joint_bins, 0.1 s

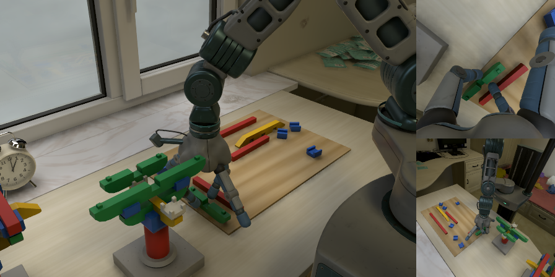R joints 46 -87 37 112 0 32 133, 455 119 35, 0 1 -100, -5 -100 -1, 24, tips 0 -21 158, 125 0 138, 0 21 157, -124 0 138. Torso joints 589. Base. Camera -33 565 568, 63 -59 -51, -68 -73 1

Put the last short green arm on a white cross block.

133 123 130 125 128 130 128 26 128 132 129 128 128 128 128 124 128 128 128 128 128 128 128 128
